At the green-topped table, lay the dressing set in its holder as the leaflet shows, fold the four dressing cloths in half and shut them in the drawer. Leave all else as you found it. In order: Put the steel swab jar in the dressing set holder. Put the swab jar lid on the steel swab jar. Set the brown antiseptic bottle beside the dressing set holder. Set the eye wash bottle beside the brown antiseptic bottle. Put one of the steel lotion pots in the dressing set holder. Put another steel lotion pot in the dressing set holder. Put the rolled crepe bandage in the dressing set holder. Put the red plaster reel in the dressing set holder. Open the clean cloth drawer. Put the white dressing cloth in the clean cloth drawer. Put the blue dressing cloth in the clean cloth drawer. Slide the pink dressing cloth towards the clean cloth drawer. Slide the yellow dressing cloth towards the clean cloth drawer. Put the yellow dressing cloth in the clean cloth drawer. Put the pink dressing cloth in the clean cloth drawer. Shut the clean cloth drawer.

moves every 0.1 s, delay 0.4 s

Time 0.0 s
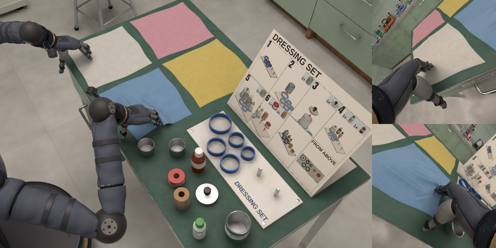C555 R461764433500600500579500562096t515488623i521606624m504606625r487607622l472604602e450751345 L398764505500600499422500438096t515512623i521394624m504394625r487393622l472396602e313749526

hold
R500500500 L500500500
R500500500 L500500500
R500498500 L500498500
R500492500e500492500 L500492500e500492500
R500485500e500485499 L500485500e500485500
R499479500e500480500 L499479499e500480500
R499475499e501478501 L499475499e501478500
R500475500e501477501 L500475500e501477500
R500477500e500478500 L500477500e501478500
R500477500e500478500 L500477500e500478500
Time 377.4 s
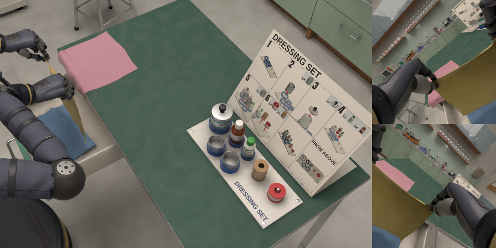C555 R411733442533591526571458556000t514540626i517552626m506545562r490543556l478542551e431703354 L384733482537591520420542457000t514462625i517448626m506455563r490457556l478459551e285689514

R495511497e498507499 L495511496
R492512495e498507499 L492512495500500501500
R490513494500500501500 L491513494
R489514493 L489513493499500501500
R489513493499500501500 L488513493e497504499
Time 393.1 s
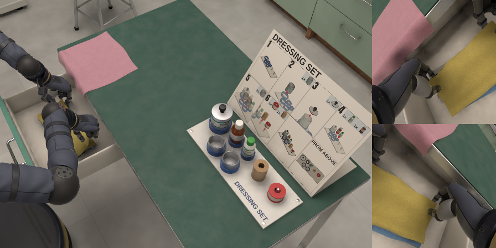C555 R411792443488599490577516561014t515527625i515568626m506544571r490541563l479539556e423719358 L381794481477596488416474453016t515475624i515432626m506456572r490460562l479461557e307702507

R501498500502500498500t500500501 L501499501502500496500
L501499501502500496500
R500499500501500498500 L501499500501500497500
R500499501501500498500 L501499500501500497500e500498501
R500499501501500499500 Le500498501
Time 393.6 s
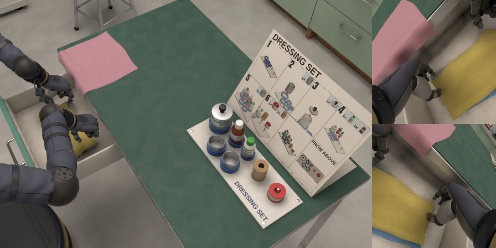C555 R412792443491599493578511562025t515519624i515575626m506544574r490540566l478539560e423719357 L382793481483598491414481453025t515481624i515425626m506457574r490460565l479461560e305703508

R501499500501500499500 L501499500501500499500
L500499500501500499500
hold
hold
hold
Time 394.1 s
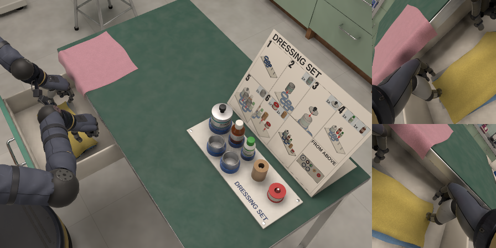C555 R412791443494600495578508562025t515519625i515575626m506544574r490540566l478539560e423720357 L382793482489599493413487453025t515481624i515425625m506457574r490460566l479461560e303703508

R498497499501500499500t500492500i500507500 L499497499501500499500t500508500i500492500
R496493498502500498500t500489500i500511500e502497498 L497493498502500497500t500511500i500489500
R493487496503500496500e503496497 L493487497503500494500
R490482495505500493500e502498495 L490481497504500491500
R488477496506500492500 L489475497505500489500
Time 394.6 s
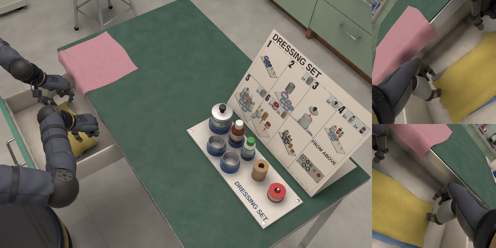C555 R412791443495600496578507562025t515519625i515575626m506544574r490540566l478539560e423720356 L382792482489599494413488453025t515481624i515425625m506457574r490460566l479461560e303703508

R487475498507500491500 L489472499506500488500
R489473501508500490500 L491471503507500487500
R489472504508500489500 L492470506507500487500e475494504
R490473508508500489500 L492472509507500487500e475494503
R490476512509500488500 L492476513507500486500e474496501
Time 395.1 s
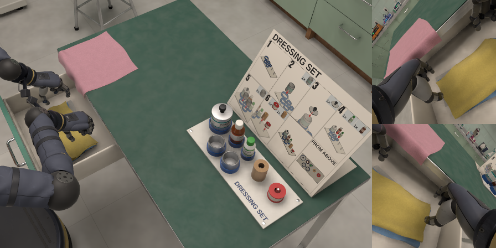C555 R408783442504600503578495562041t515509625i515585626m506544574r490540566l478539560e424718354 L379784481502600501412502452041t515492624i515415625m506457574r490460566l479461560e295703510

R490483518509500487500 L492483519507500485500
R490489524510500487500e490506526 L492488525508500485500
R491493528510500487500e488506529 L492493529508500485500
R491495530510500486500e485508529 L493496531508500485500
R492499529510500487500e483509527 L494499530508500485500
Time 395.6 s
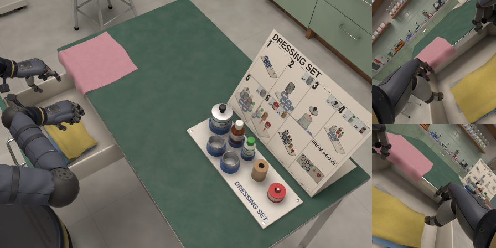C555 R403768445524595519574469559041t515508625i515586626m506544574r490540566l478539560e423719358 L375768485526595514416530454041t515492624i515415625m506457574r490460566l479461560e280700511

R494500528510500488500e483508525 L495500529507500486500
R498504526509500489500e484507521 L499504526506500487500
R502509524508500490500e485507518 L504508523506500489500
R506512521506500492500 L507511519505500491500
R507512518505500494500 L508512516504500493500
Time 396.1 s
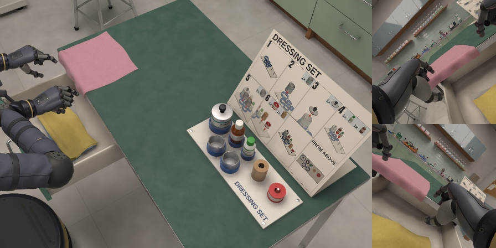C555 R399764461546581536563442551041t515508625i515586626m506544574r490540566l478539560e415723372 L372764501551581528429558461041t515492624i515415625m506457574r490460566l479461560e266701509

R506509512504499496500 L506509512503500495500
R503506507502500497500 L504505507502500496500
R501502503
L501501500
hold
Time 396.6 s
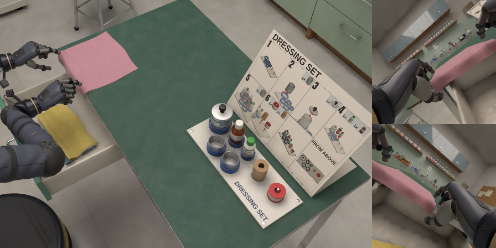C555 R401768474559567546552425541041t515508625i515586626m506544574r490540566l478539560e407727382 L374768513565567535441574468041t515492624i515415625m506457574r490460566l479461560e267706508

L500500500
R501500500
R503501501 L502501501
R506501503 L506502503
R509501505 L509502505
R510501506 L510502506
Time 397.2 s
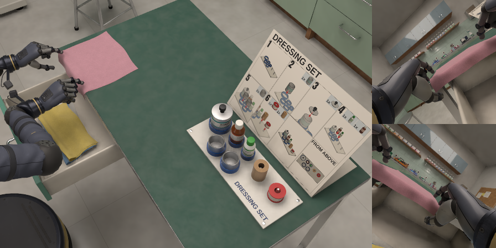C555 R402769476560564547550423540041t515508625i515586626m506544574r490540566l478539560e406728383 L376769515567564537444577469041t515492624i515415625m506457574r490460566l479461560e268708507

R510500506 L510502505
R510499506 L509501506
R510500506e502495503 L509500506
R509500506e502495503 L509499505
R507499504e502496502 L507498504
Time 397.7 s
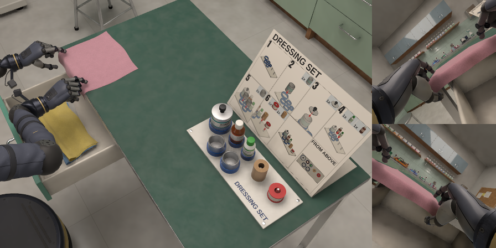C555 R405770478560564547550423540041t515508625i515586626m506544574r490540566l478539560e406728383 L379770517567564537444577469041t515492624i515415625m506457574r490460566l479461560e271710507

R505498503 L504498503
R502497501 L501497501
R498497499 L499496499
R497497498 L497495498
R497497497 L496495498
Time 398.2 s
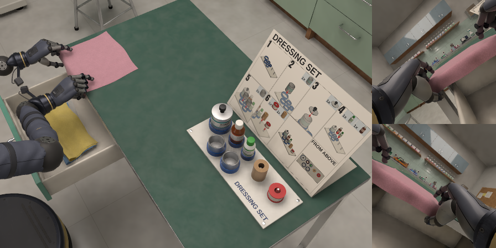C555 R410770481560564547550423540041t515508625i515586626m506544574r490540566l478539560e407726384 L383770520567564537444577469041t515492624i515415625m506457574r490460566l479461560e274710507

R496496497 L496496498
R496495497 L497495497
R496495497 L496495497
R496494497 L496494497e497493502
R496494498 L496494497
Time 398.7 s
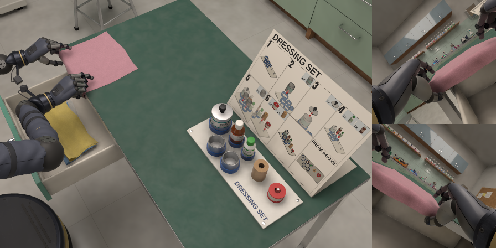C555 R410768481560564547550423540042t515508625i515586626m506544574r490540566l478539560e407725384 L383768520567564537444577469041t515492624i515415625m506457574r490460566l479461560e273709508

R496494498 L496494498
R496494498 L496494497
R497494498 L496493498
R497494498 L497494498
R497494498 L497494498
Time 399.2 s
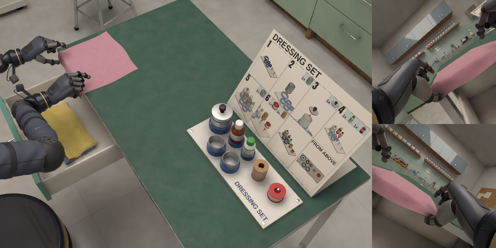C555 R408765479560564547550423540042t515508625i515586626m506544574r490540566l478539560e408724384 L381765519567564537444577469041t515492624i515415625m506457574r490460566l479461560e271707508

R497494498 L497494498
R498494498 L497494498
R500496499 L499495499
R501498500
R502499501 L502499501
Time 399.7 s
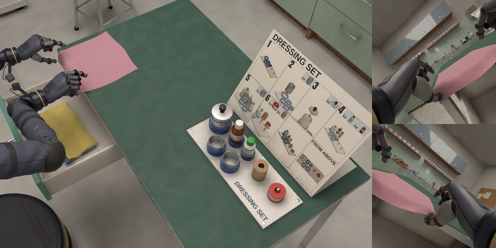C555 R406762478560564547550423540042t515508625i515586626m506544574r490540566l478539560e409724383 L379762517567564537444577469041t515492624i515415625m506457574r490460566l479461560e268705509

R503500502 L503500502
R503501502 L503500501
L502501501
R501500500
L500500500
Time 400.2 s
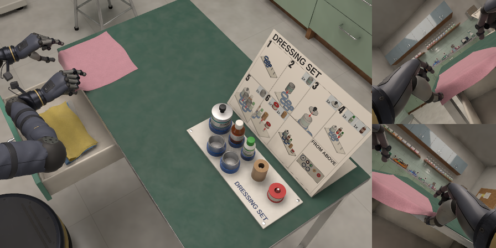C555 R405760478560564547550423540042t515508625i515586626m506544574r490540566l478539560e409723383 L378760517567564537444577469041t515492624i515415625m506457574r490460566l479461560e267704509

R500500500
hold
hold
R499499499 L498503499501500499500
R498499499 L496506497501500498500
R498499498 L494509496502500497500
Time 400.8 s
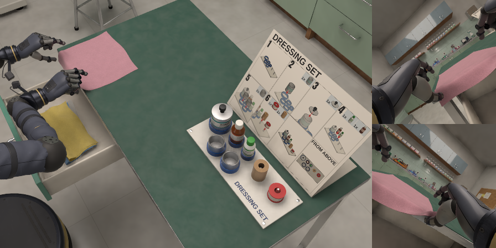C555 R406761479560564547550423540042t515508625i515586626m506544574r490540566l478539560e409723383 L379761518567564537444577469041t515492624i515415625m506457574r490460566l479461560e268704509

R497498498 L494512496503500495500
R496498497 L496514497503500494500
R496498497e502498501 L497515498503500494500
R497499498 L498514500503500494500
R498499499 L500513500503500494500
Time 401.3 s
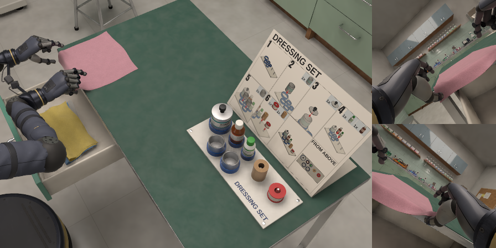C555 R406760478560564547550423540042t515508625i515586626m506544574r490540566l478539560e409723383 L377763517570561538446579471041t515492624i515415625m506457574r490460566l479461560e268706508

L504509502e511507498
R501502500 L508504504
R502503501 L510500506
R502503502 L509500506500500500500
R502502502 L508500506
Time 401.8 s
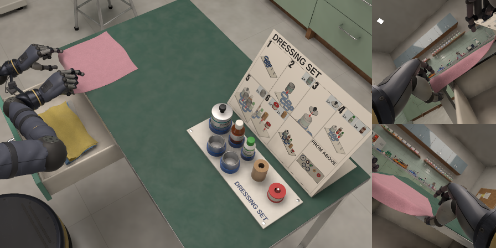C555 R404760477560564547550423540042t515508625i515586626m506544574r490540566l478539560e410723383 L377771516576551541456586476041t515492624i515415625m506457574r490460566l479461560e271714505

R503501501 L508500505
R503500501 L505498503
R503499502 L502496501
R502499502 L500495500
R502499501 L500496499
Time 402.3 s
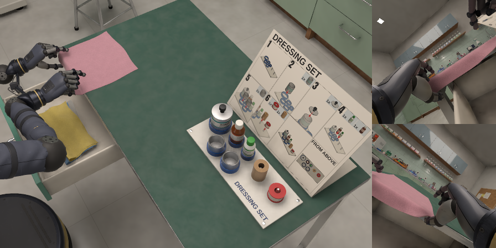C555 R405761478560564547550423540042t515508625i515586626m506544574r490540566l478539560e409724383 L382771519576550541456587476041t515492624i515415625m506457574r490460566l479461560e276715505

hold
hold
hold
L500501500
L500502501
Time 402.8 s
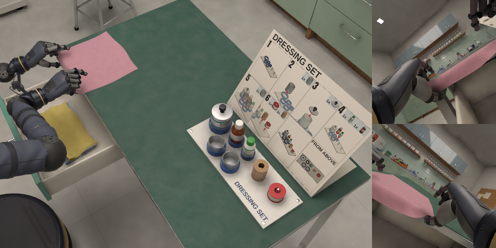C555 R406761479560564547550423540042t515508625i515586626m506544574r490540566l478539560e410723383 L383769520576550541456587476041t515492624i515415625m506457574r490460566l479461560e276715506

L501503501
L501504500
L501504500
hold
L500501500
L500500500
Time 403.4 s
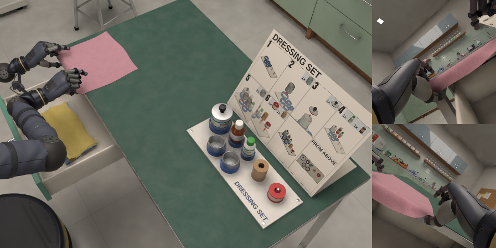C555 R406761478560564547550423540042t515508625i515586626m506544574r490540566l478539560e410723383 L383770520576550541456587476041t515492624i515415625m506457574r490460566l479461560e277715506

L500498500
L500496500
L500496500
L499496500
L498496499
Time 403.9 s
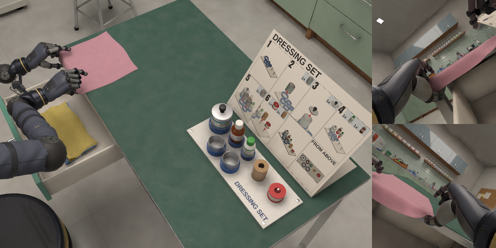C555 R406761478560564547550423540042t515508625i515586626m506544574r490540566l478539560e410723383 L383771520576550541456587476041t515492624i515415625m506457574r490460566l479461560e277716505

L498496498
L498496498
L497496498
L497495497499500502500
L497495497498500503500
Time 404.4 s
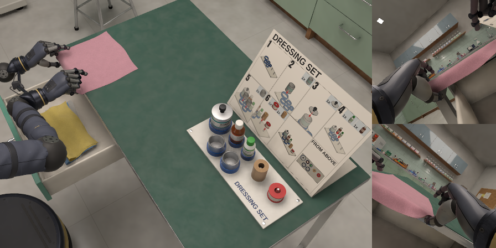C555 R406761478560564547550423540042t515508625i515586626m506544574r490540566l478539560e410723383 L382769520576550541456586476041t515492624i515415625m506457574r490460566l479461560e276715506

L497494498498500503500
L497494498499500503500
L497494498499500503500
L498494498498500503500
L498493499498500503500
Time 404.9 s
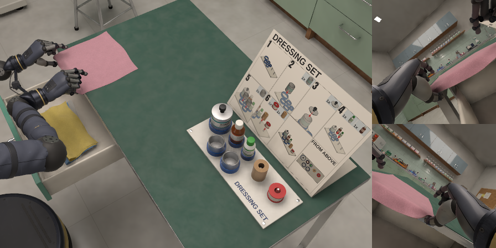C555 R406761478560564547550423540042t515508625i515586626m506544574r490540566l478539560e410723383 L381767519574553540453585474041t515492624i515415625m506457574r490460566l479461560e273713506

L499493500498500503500
L500493500498500504500
L500493500498500505500
L500494499498500504500
L500495499
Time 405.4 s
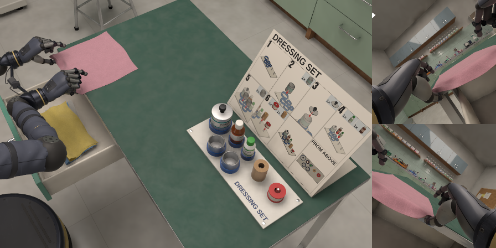C555 R406761478560564547550423540042t515508625i515586626m506544574r490540566l478539560e410723383 L380764518571558539449581472041t515492624i515415625m506457574r490460566l479461560e270709507

L500497499499500501500e501495502
L500499500
hold
hold
hold
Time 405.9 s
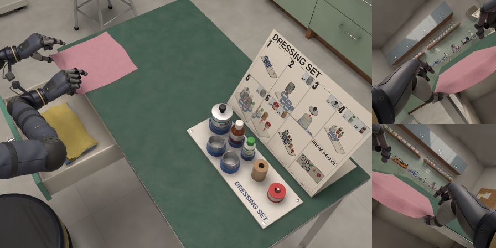C555 R406761478560564547550423540042t515508625i515586626m506544574r490540566l478539560e410723383 L379761517568564537444577469041t515492624i515415625m506457574r490460566l479461560e268705508

Rt500504500i500497500 L499501500t500495500i500504500
R499501499t500505500i500496500 Lt500494500i500505500
R498502499i500496500 L498502499
R498503498t500503500i500496500 L498502499t500496500i500505500
R498503498t500503500i500496500 L498502499t500497500i500505500
Ri500495500 L498502499t500497500i500505500
R499502499t500503500i500495500 L498502499t500497500i500505500
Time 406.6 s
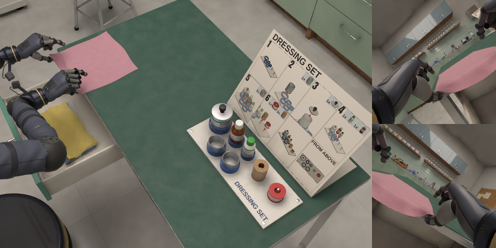C555 R406761478560564547550423540038t515511625i515583626m506544574r490540566l478539560e410723383 L379761518567564537444577469036t515488624i515418625m506457574r490460566l479461560e268705509

R498503498t500504500i500494500 L498502499t500496500i500505500
R498503498t500504500i500494500 L498502499t500496500i500505500
R498502499t500504500i500494500 L499502499t500496500i500505500
R499502499t500505500i500494500 L499502499t500496500i500505500
R499503498t500505500i500494500 L498502499t500495500i500505500
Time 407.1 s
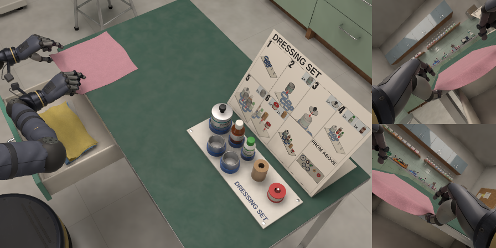C555 R405762478560564547550423540031t515515625i515577626m506544574r490540566l478539560e409724383 L378762517567564537444577469028t515483624i515425626m506457574r490460566l479461560e268705509

R498503498t500505500i500494500 L498502499t500495500i500506500
R498503498t500505500i500494500 L498502499t500495500i500506500
R498502498t500505500i500494500 L498503499t500495500i500506500
R499502498t500506500i501493500 L498503499t500495500i500506500
R498502499t500506500i501493500 L498502499t500495500i501506500
